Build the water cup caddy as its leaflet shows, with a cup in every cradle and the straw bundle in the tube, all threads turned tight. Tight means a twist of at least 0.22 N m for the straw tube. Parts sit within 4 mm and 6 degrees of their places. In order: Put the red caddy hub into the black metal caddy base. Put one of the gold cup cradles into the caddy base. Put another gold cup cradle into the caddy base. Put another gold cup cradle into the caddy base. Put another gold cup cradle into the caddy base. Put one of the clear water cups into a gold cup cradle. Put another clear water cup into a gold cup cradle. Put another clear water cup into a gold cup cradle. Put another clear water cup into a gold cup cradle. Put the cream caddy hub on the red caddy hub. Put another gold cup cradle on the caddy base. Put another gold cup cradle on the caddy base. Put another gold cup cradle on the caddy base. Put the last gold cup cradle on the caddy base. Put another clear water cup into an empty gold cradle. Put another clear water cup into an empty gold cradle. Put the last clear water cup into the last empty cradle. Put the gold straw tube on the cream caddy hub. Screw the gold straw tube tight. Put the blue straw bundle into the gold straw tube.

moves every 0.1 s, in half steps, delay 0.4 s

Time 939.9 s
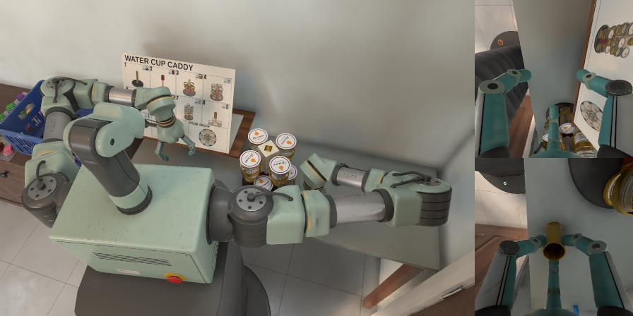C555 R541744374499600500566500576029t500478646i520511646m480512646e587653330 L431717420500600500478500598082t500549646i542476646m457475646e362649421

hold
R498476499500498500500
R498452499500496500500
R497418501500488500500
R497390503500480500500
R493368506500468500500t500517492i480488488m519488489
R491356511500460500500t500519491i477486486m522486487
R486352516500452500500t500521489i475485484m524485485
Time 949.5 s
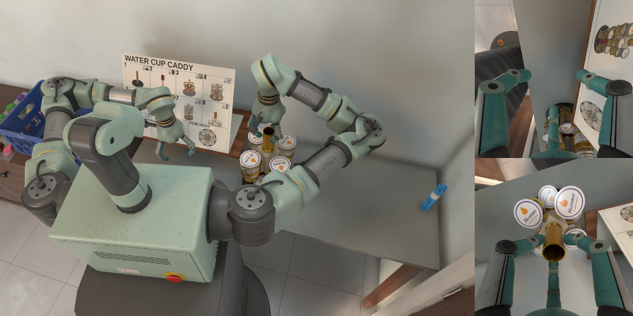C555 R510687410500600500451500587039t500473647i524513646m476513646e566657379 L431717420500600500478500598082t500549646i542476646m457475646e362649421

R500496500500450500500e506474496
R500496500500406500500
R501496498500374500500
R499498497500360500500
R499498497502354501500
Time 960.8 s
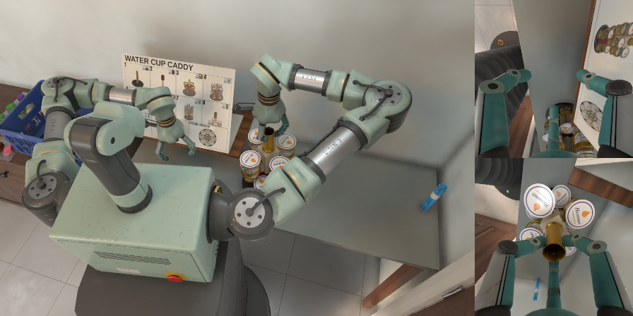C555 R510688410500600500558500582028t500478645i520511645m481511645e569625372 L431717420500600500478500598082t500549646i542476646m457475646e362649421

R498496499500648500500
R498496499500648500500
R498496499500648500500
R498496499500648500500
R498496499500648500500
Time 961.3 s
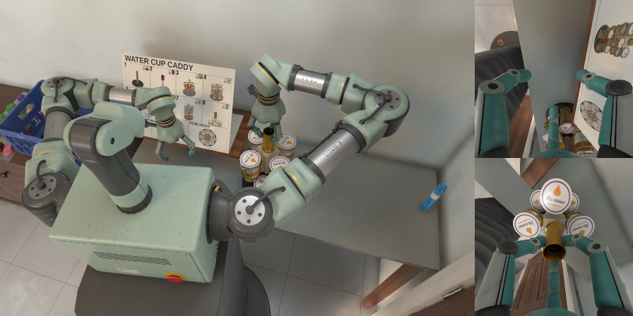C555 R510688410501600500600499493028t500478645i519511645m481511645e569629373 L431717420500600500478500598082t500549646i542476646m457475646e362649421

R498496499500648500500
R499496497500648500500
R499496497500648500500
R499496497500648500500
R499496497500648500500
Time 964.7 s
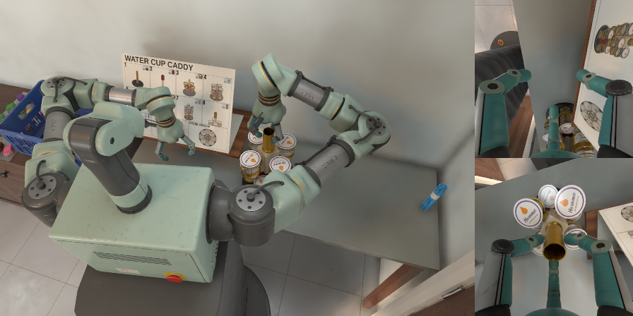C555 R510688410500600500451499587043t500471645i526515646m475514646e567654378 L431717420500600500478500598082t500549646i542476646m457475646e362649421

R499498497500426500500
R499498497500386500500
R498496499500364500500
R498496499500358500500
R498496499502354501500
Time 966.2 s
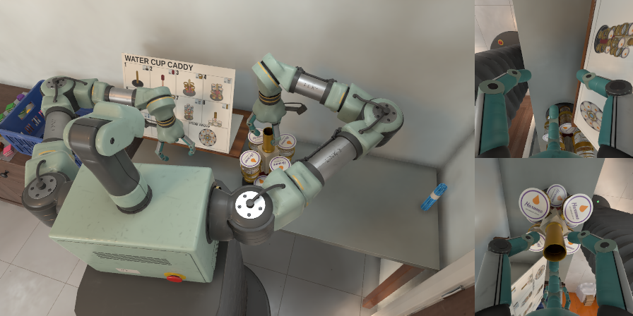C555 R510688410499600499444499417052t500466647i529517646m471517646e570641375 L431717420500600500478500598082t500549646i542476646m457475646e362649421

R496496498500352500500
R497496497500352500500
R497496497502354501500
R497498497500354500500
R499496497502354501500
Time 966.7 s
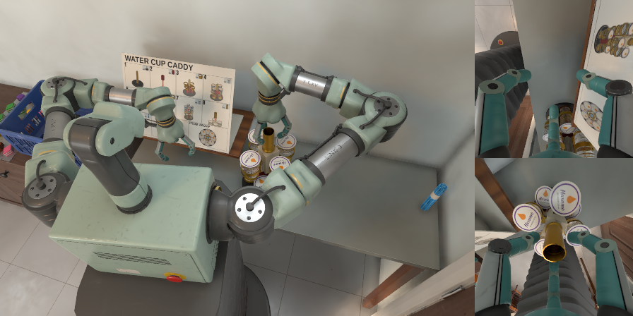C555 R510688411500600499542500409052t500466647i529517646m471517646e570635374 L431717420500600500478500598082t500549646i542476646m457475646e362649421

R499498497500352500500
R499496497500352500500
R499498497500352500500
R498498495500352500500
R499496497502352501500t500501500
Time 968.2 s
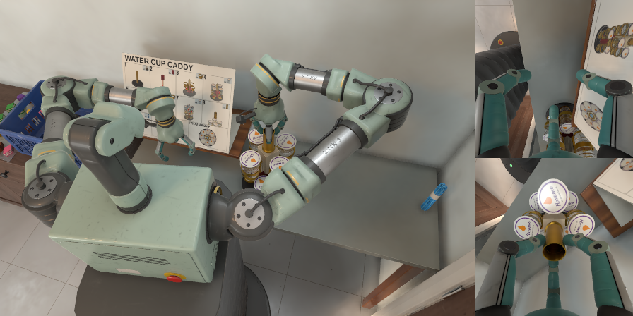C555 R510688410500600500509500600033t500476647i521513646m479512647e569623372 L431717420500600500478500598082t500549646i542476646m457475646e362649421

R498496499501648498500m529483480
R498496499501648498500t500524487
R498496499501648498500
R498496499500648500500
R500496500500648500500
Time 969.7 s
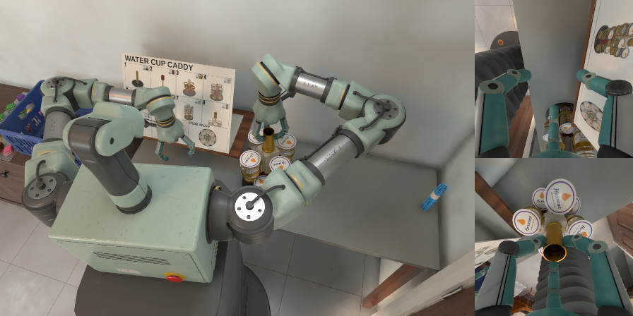C555 R510688410499600500506500400029t500479646i519512645m480511646e570637374 L431717420500600500478500598082t500549646i542476646m457475646e362649421

R499496497500648500500
R499496497500648500500
R499496497500648500500
R499496497500648500500
R497496497500648500500
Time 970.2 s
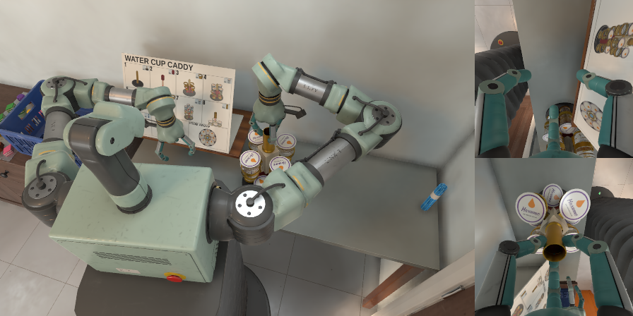C555 R510688410499600500418499443029t500479646i520512646m481512646e570643375 L431717420500600500478500598082t500549646i542476646m457475646e362649421

R497496497500648500500
R497496497500646500500
R497496497500618500500
R497496497500574500500
hold
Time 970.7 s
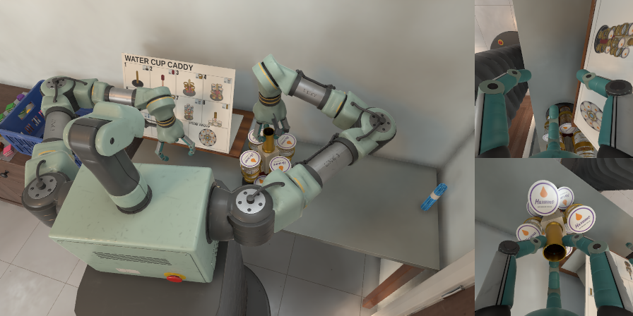C555 R511688410499600501409499541029t500479646i520512646m481512646e569649376 L431717420500600500478500598082t500549646i542476646m457475646e362649421

hold
hold
hold
Rt500518491i478487487m523487487
Rt500505498i493496497m507496497
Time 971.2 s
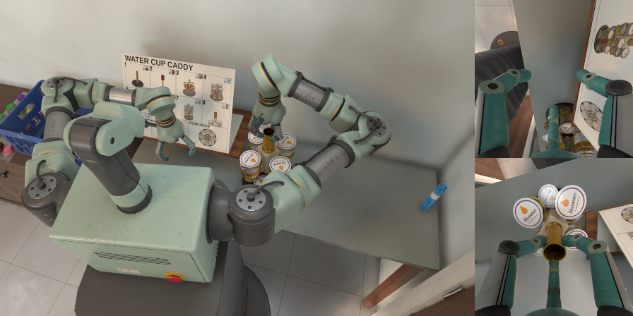C555 R510689410500600501451499587029t500479646i520512645m481511646e568654377 L431717420500600500478500598082t500549646i542476646m457475646e362649421

Rt500499500i501500500m499500500
Rt500498500i502501500m498501500
Rt500497500i502501500m498502500
Rt500496500i503502500m497502500
Rt500490500i508504500m492505500
Ri507503500m493504500
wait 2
R498498499500490500500
R498498499500450500500
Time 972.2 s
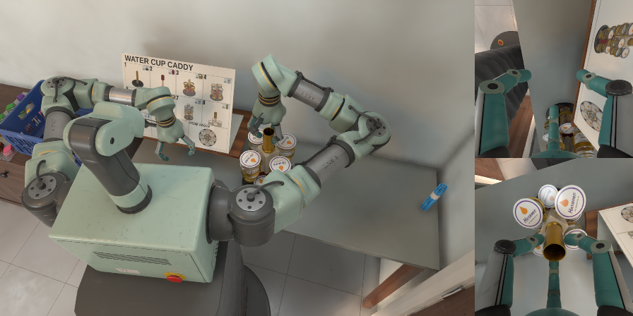C555 R510688410500600501451499587041t500471646i525515646m475515646e568654377 L431717420500600500478500598082t500549646i542476646m457475646e362649421

R498498499500406500500
R499496497501374498500
R499496497501360498500
R499496497500356500500
R498498499500354500500
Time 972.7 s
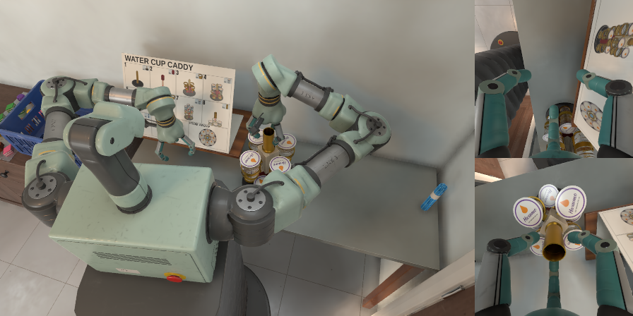C555 R510688410500600501448499586053t500466646i529517646m470517646e568654377 L431717420500600500478500598082t500549646i542476646m457475646e362649421

R498498499500352500500
R498498499500352500500
R499496497500352500500
R499496497500352500500
R496496498500352500500
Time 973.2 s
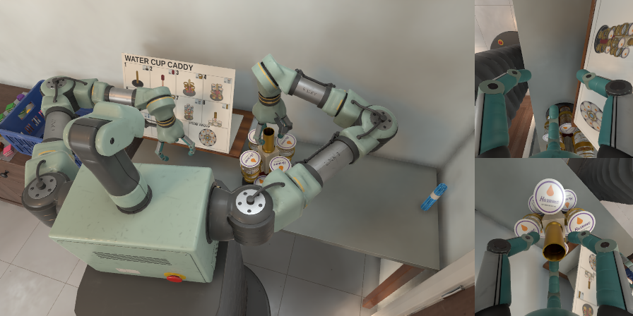C555 R510688410500600500401500515053t500466646i529517646m470517646e569647376 L431717420500600500478500598082t500549646i542476646m457475646e362649421

R496496498500352500500
R496496498500352500500
R496498498500352500500
R496498498502352501500
R497498497502352501500
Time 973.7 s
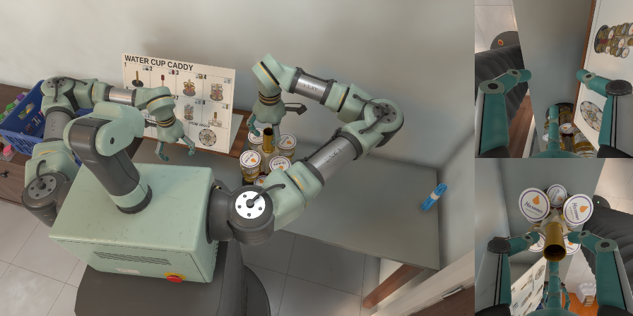C555 R511688410500600500445499417053t500466646i529517646m470517646e570640375 L431717420500600500478500598082t500549646i542476646m457475646e362649421

R499496497500354500500
R499496497500354500500
R497496497500352500500
R497498497500352500500t500504500i497498500m504498500
R497498497500352500500t500511500i491495500m510494500
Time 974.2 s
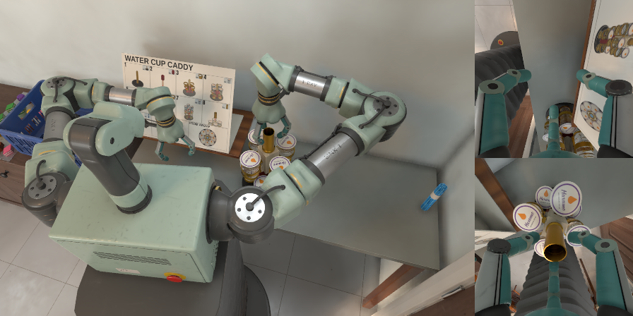C555 R510688411500600500543500410053t500466646i530517646m470517646e570634374 L431717420500600500478500598082t500549646i542476646m457475646e362649421

R499498497500362500500t500511500i491495500
R499498497500402500500t500504500i496498500m503498500
Rt500509497i488494496m512493495
Rt500520490i476486486m525486485
R499496497500494500500t500523489i473484483m529484482
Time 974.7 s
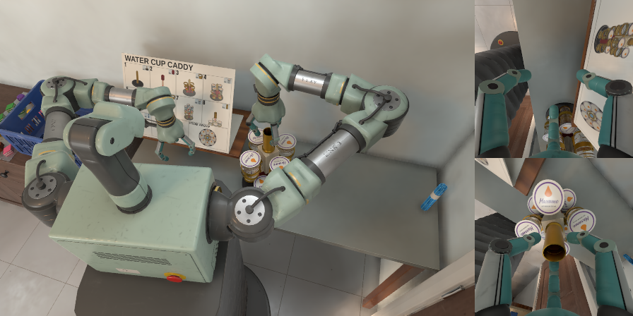C555 R510688410500600500598499480049t500468646i528516646m472517646e569629373 L431717420500600500478500598082t500549646i542476646m457475646e362649421

Rt500521489m527485483
Rt500521489m527485483
Rt500522488i473484482m528484482
hold
Rt500523488i472484481m529484481
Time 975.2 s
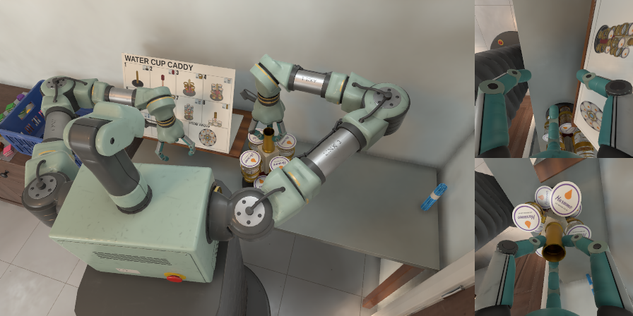C555 R510689410501600500595500533029t500478645i519511645m480511645e569628373 L431717420500600500478500598082t500549646i542476646m457475646e362649421

Ri471483480m530483480
R499492497t500524487m530483479
Ri470482479m531482479
Rt500525486i469482478m531482478
Rt500528484i466481474m534480474
Rt500529483i465480473m535480473
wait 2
R499492497500526500500
R499494497500566500500
R499494497500604500500
R498494499500626500500
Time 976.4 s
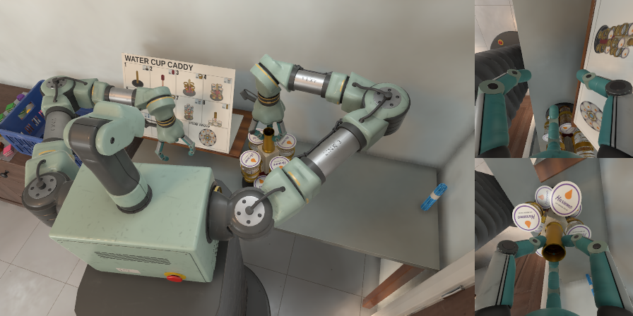C555 R510689410501600500594500533028t500478645i519511645m481511645e569628373 L431717420500600500478500598082t500549646i542476646m457475646e362649421

R498494499500632500500
R498494499501634498500
R498492499501636498500
R498494499500636500500i464482473m534478473
R500494500500636500500
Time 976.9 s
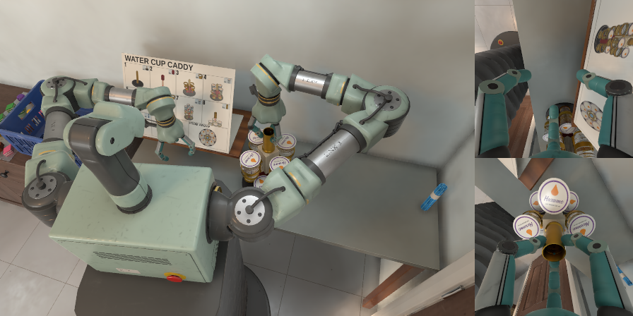C555 R510689410500600499599500488028t500478645i520510645m482512645e570630373 L431717420500600500478500598082t500549646i542476646m457475646e362649421

R500494500500636500500
R501494498500636500500
R501494498500636500500
R501494498500620500500
R501494498500596500500
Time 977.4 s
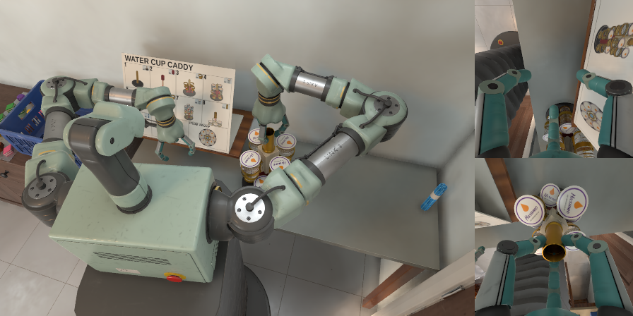C555 R510689410500600499548500413028t500478645i520510645m481511645e570635374 L431717420500600500478500598082t500549646i542476646m457475646e362649421

R501494498500574500500
R499494497500560500500
R499494497499556497500
R499492497499554497500
R499492497500554500500
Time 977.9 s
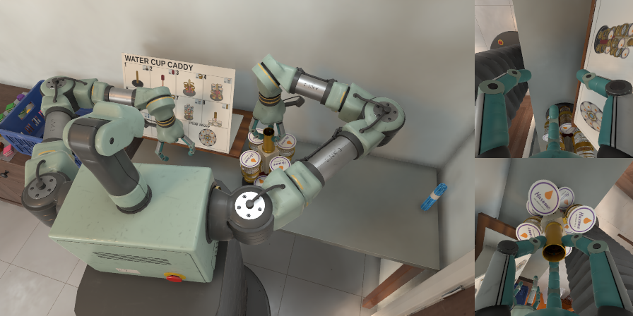C555 R510689410499600500464500407028t500478645i519511645m481512645e570640374 L431717420500600500478500598082t500549646i542476646m457475646e362649421

R501494498500554500500
R501494498500554500500
R499492497500554500500
R499492497500552500500i464481472m534477472
R499492497500552500500
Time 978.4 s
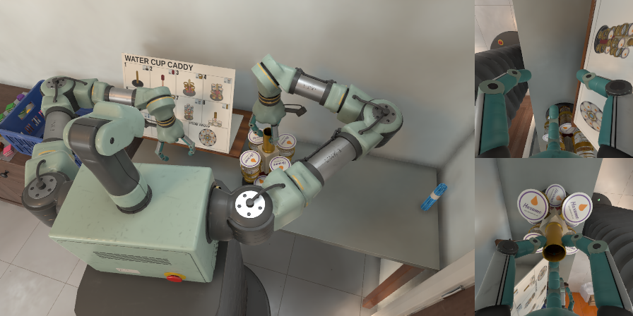C555 R510689410500600500433500426028t500478645i520511645m481512645e570642375 L431717420500600500478500598082t500549646i542476646m457475646e362649421

R499492497501554498500
R499492497501554498500
R499492497500554500500
R499492497500554500500
R499492497500554500500
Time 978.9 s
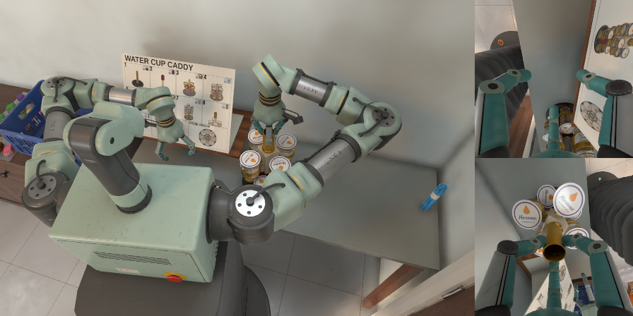C555 R510689410499600500409499459028t500479645i520511645m481512645e570644375 L431717420500600500478500598082t500549646i542476646m457475646e362649421

R499492497500554500500
R499492497500554500500i463483472
R499492497500554500500
R500492496500548500500i462483472m532475473
R500492496500536500500
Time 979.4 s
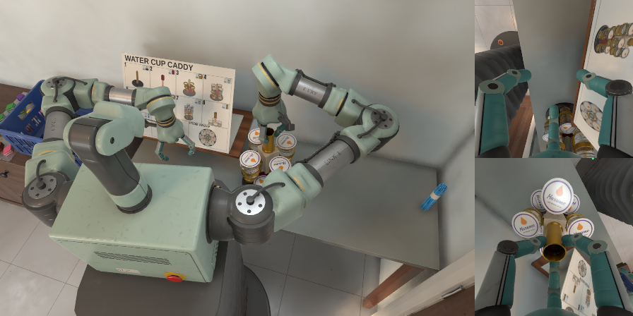C555 R510689410499600500400499492028t500479645i520511645m481512645e570646376 L431717420500600500478500598082t500549646i542476646m457475646e362649421

R499492497500526500500
R499498497500496500500i461485471
R499498497500488500500
Rm530474473
R499496497
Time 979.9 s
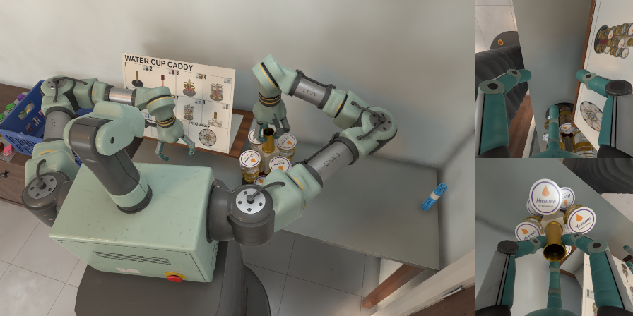C555 R511689410499600500405499530028t500479645i521509645m482513645e569649376 L431717420500600500478500598082t500549646i542476646m457475646e362649421

hold
R499496497500502500500
R499496497500508500500
R499496497499512497500
R499496497499516497500
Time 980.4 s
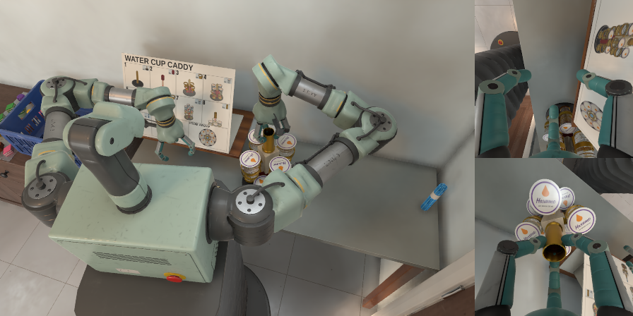C555 R510689410499600500404499527028t500479645i520510645m482512645e569649376 L431717420500600500478500598082t500549646i542476646m457475646e362649421

R499496497499520497500t501528483i461485471m531473472
R499496497500520500500
R499496497500520500500
R499496497500516500500
R499498497500496500500t501528484i460487471m530472473
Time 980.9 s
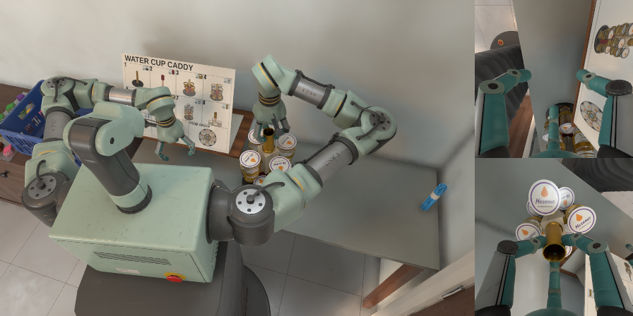C555 R511689410500600500405500532028t500479645i521510645m482512645e569649376 L431717420500600500478500598082t500549646i542476646m457475646e362649421

hold
hold
hold
hold
Rt501518491i473490485m521482486
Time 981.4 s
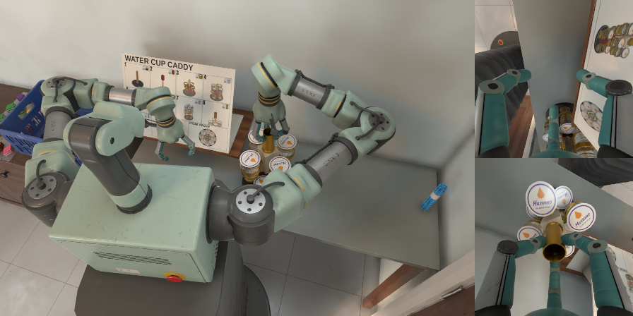C555 R510689410500600500408500540028t500479645i521510645m482512645e569649377 L431717420500600500478500598082t500549646i542476646m457475646e362649421

Rt500503499i495498499m504496499
Rt500499500i501500500m499500500
R499498497t500498500i501501500m498501500
Rt500497500i502502500m497501500
Rt500494500i504504500m494503500
Rt500491500i507506500m491504500
Rt500493501
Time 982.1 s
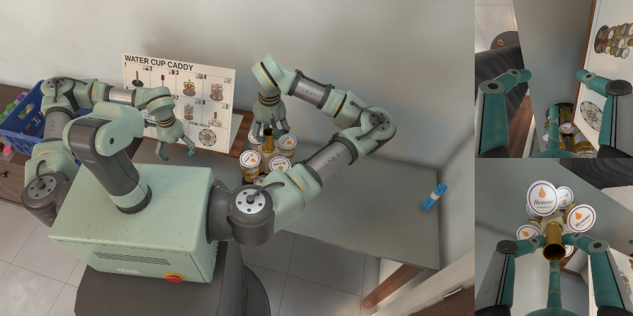C555 R511689410500600500407500537032t500476646i522511646m480513646e569649376 L431717420500600500478500598082t500549646i542476646m457475646e362649421

Ri504503501
Rt500498501m498500501
R499490497
R499472497
R505454498t500501500i498499500m502499500
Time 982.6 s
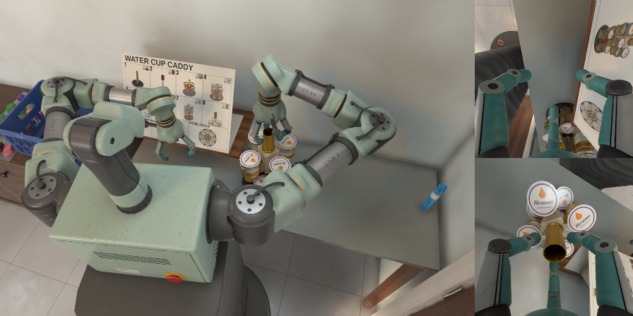C555 R511689410500600500407500537051t500467646i529517646m471517646e569649376 L431717420500600500478500598082t500549646i542476646m457475646e362649421

R519444497500504500500t500511497i487492496m513492496
R541444497501508498500t500502499i497498499m503498499
R577450495501514498500t500512496i485492494m515491494
R611462493503520499500t500496502i504503502m496503502
R639476493503526499500t500496502m495503502
R655490491503530499500
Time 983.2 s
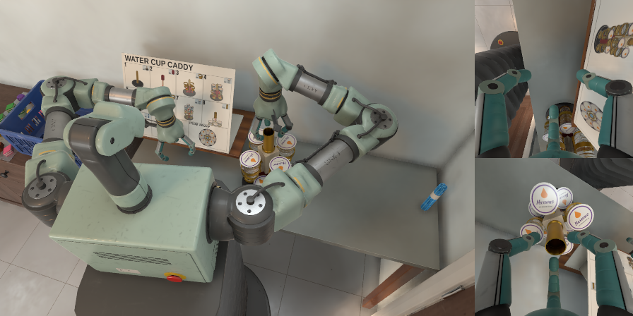C555 R511685410500600500407500537051t500467647i529517647m471517647e569645376 L431717420500600500478500598082t500549646i542476646m457475646e362649421

R663502488503534497500
R664510486503536497500
R662514485503538497500
R661518483502540496500
R660522480502540495500
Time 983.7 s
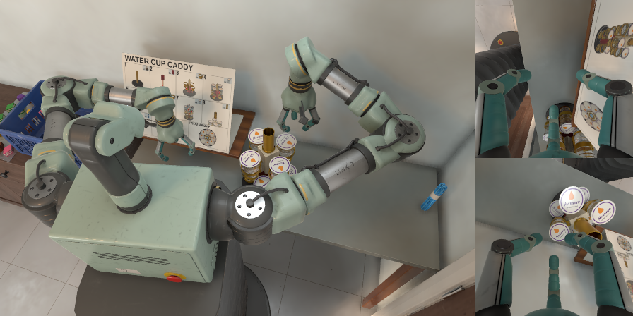C555 R530677410500600501412500548042t500470646i525514646m475514646e579640360 L431717420500600500478500598082t500549646i542476646m457475646e362649421

R658528477502542495500
R656532471502542495500
R655534469502544495500
R653536463502544495500
R651540458502542495500
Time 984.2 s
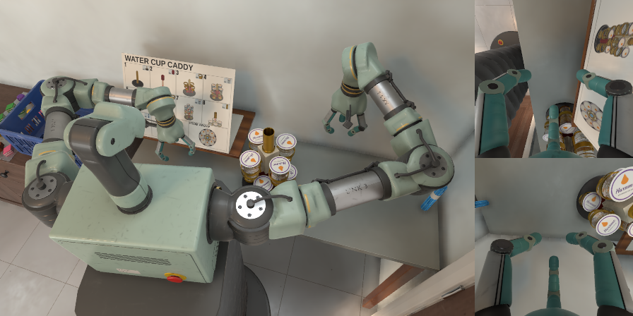C555 R564680407501600502428500569046t500469647i527516647m473515646e585642341 L431717420500600500478500598082t500549646i542476646m457475646e362649421

R649544453502540495500
R647546448502540495500
R645552442502538495500
R640558438502536495500
R636566436501534494500
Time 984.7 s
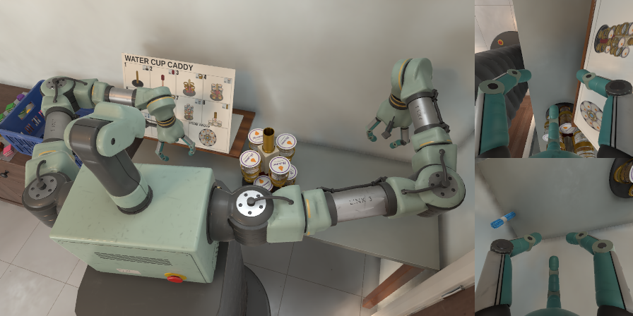C555 R599688401505600502454500589046t500469647i527516647m473515646e587644330 L431717420500600500478500598082t500549646i542476646m457475646e361649421

R627576437501532494500
R610590442500528496500
R586596451502522496500
R554588467502514496500
R529568480
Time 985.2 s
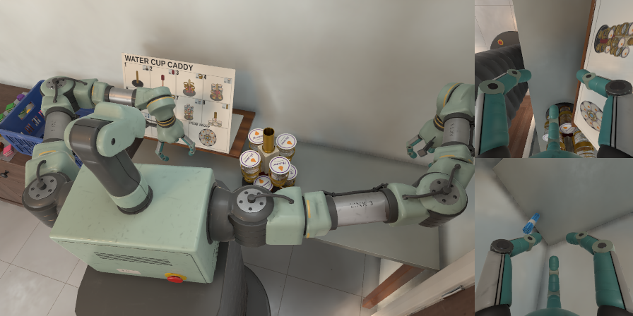C555 R628700389508600502479500598046t500469647i527516647m473515646e587646327 L431717420500600500478500598082t500549646i542476646m457475646e361649421

R510538492
hold
hold
R496498498
hold
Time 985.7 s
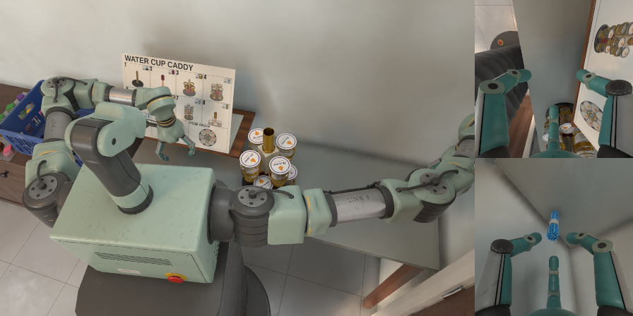C555 R646718380510600501493500600046t500469647i527516647m473515646e587651333 L432717420500600500478500598082t500549646i542476646m457475646e361649421

hold
hold
hold
R494498499
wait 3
R495506496
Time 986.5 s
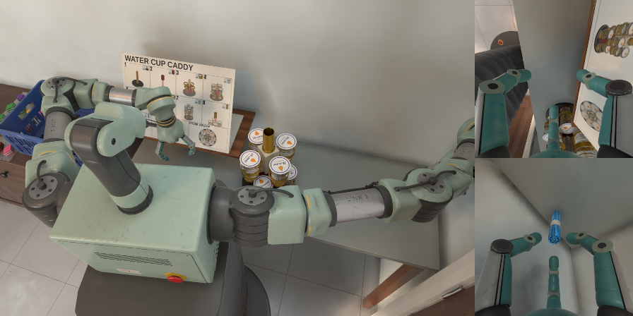C555 R646720380511599501493500600046t500469647i527516647m473515646e586652334 L431717420500600500478500598082t500549646i542476646m457475646e361649421

R495516496
R495530496
R497538497t500504500i496498500m503498500
R497538497t500512500i490494500m510494500
R497530497t500512500i489494500m510494500
R496518498t500511500i491494500m510494500
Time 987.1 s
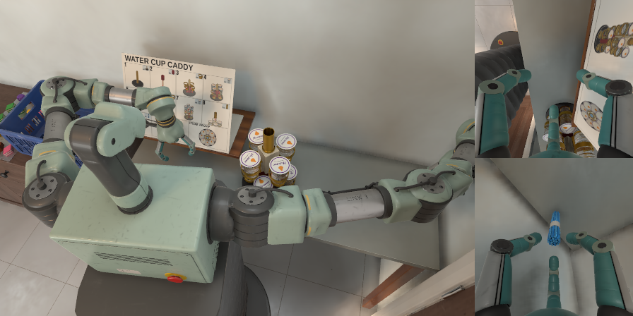C555 R646721380511599501493500600046t500469647i527516647m473515646e586653333 L431717420500600500478500598082t500549646i542476646m457475646e361649421

Rt500508497i489493495m511494496
Rt500519490i476486484m523487485
Rt500528482i466481472m533481473
R497498497t500525485i470483477m530483477
Rt500525485i469482476m530483477
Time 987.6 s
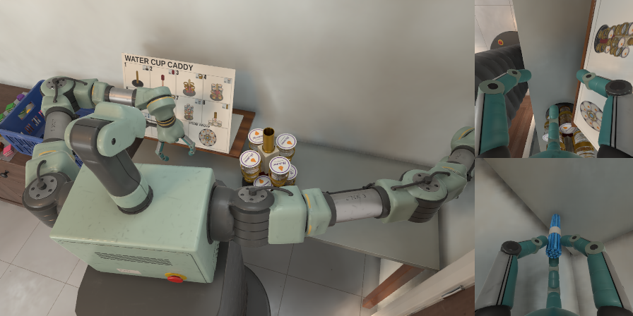C555 R646729380511599501493500600023t500481647i517510647m483510647e586656335 L432717420500600500478500598082t500549646i542476646m457475646e361649421

Rt500526484i468481474m531482475
Rt500526483m532481474
hold
hold
R495472498t500527483i466480472m533481473
R491444500t500528482i466480471m534480471
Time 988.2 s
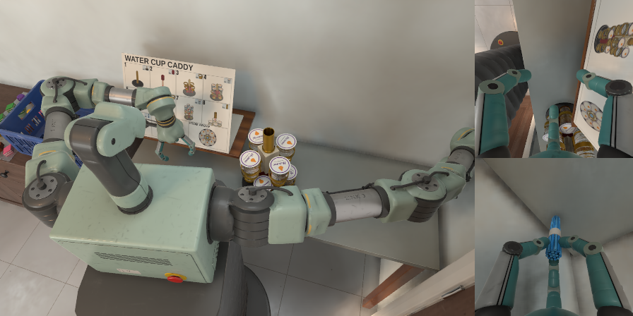C555 R646729380511599501493500600018t500484645i515509645m485509645e586656335 L431717420500600500478500598082t500549646i542476646m457475646e361649421

R480404506500500500500
R465376515
R439358527
R417356537500498500500
R398364546500492500500
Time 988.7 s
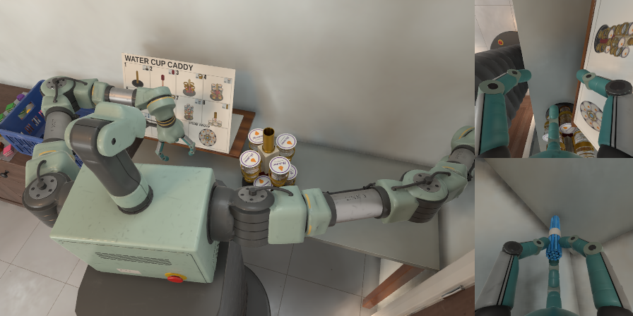C555 R646727380511599501493500600018t500484645i515509645m485509645e586655334 L432717420500600500478500598082t500549646i542476646m457475646e361649421

R385374551500484500500
R375386553500474500500
R368394555500464500500
R363404555499456502500e497476531 Le503500503
R361410551499450502500
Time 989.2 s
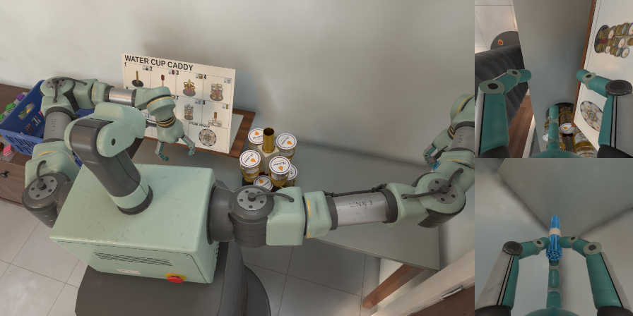C555 R634701386511599501492500600018t500484645i514509645m485509645e587646327 L431717420500600500478500598082t500549646i542476646m457475646e361649421

R359416546499444502500
R358420543500440500500
R357424539499438502500e489462548
R357428534499436502500e487450549
R357430530499432502500e484444550
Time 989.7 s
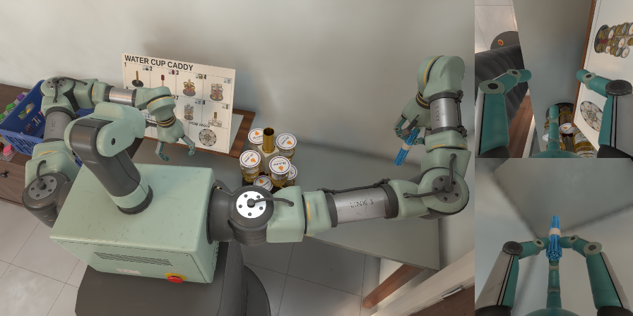C555 R611682397510599503471500596018t500484645i514509645m485509645e587642330 L431717420500600500478500598082t500549646i542476646m457475646e361649421

R355434525500432500500
R354438522500430500500
R353442519500430500500
R351446518500430500500
R349448518499432502500
